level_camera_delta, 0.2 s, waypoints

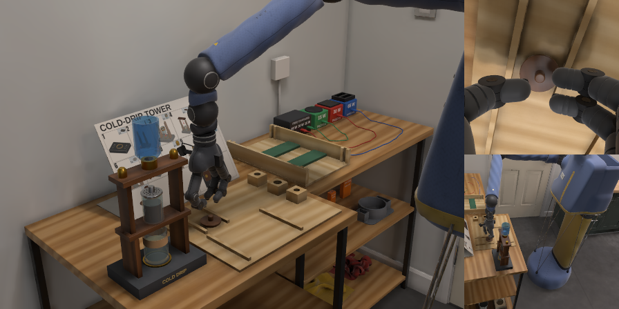R -80 710 1333, 1 100 2, 55 -2 83, 19, tips 0 -23 158, 15 19 159, -15 19 159. Camera 1560, -1 39 92, 100 2 0

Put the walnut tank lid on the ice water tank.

R498522500500500501502t500500501i500502501m500501501
